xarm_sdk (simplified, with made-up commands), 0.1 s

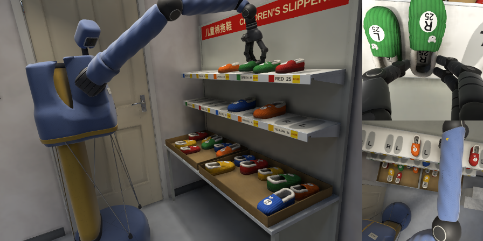R 1003 -413 696, 22 3 -97, -12 99 1, 53, tips 0 -38 176, 15 39 178, -15 36 178. Base. Camera 172 -1548 729, 27 93 -26, 95 -31 -9
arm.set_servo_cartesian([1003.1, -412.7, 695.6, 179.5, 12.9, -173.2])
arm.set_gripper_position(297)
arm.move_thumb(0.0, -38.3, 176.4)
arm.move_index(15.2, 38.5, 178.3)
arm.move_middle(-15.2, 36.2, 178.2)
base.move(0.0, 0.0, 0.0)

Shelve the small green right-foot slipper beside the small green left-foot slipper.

arm.set_servo_cartesian([1025.9, -408.9, 684.4, 180.0, 13.4, -173.2])
arm.set_gripper_position(215)
arm.move_thumb(0.0, -19.2, 171.6)
arm.move_index(15.2, 22.5, 175.2)
arm.move_middle(-15.2, 22.2, 175.2)
